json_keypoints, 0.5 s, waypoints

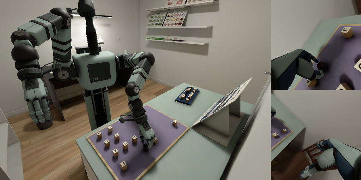R 483 -293 302, 0 0 -100, 100 0 0, 81, tips 13 -10 103, 18 89 104, 3 90 105, -11 90 102. L 603 48 49, 0 1 -100, -100 -9 0, 17, tips 13 -19 104, 13 -59 105, 6 -36 62, -8 -34 55. Base. Camera 945 -213 561, -77 46 -45, 52 86 -1
{"right": {"points": [483.0, -293.1, 422.3, 432.4, -292.9, 302.4, 533.0, -292.9, 302.1], "thumb": [12.5, -10.3, 103.3], "index": [17.7, 89.0, 104.3], "middle": [3.3, 89.6, 105.3], "ring": [-10.5, 89.9, 102.2]}, "left": {"points": [603.1, 46.7, 168.5, 584.9, 46.4, 48.5, 621.3, 49.6, 48.6], "thumb": [12.7, -18.8, 104.1], "index": [12.7, -59.5, 105.1], "middle": [5.5, -36.5, 62.0], "ring": [-8.4, -33.8, 55.4]}, "base": [0.0, 0.0, 0.000]}

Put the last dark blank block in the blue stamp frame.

{"right": {"points": [482.7, -293.0, 422.4, 432.1, -292.9, 302.6, 532.7, -292.9, 302.3]}, "left": {"points": [603.2, 46.8, 157.5, 589.0, 46.8, 37.5, 617.7, 49.3, 37.6], "thumb": [12.7, -23.2, 104.3], "index": [12.7, -53.7, 105.0], "middle": [5.5, -36.5, 62.9], "ring": [-8.3, -33.8, 55.5]}}
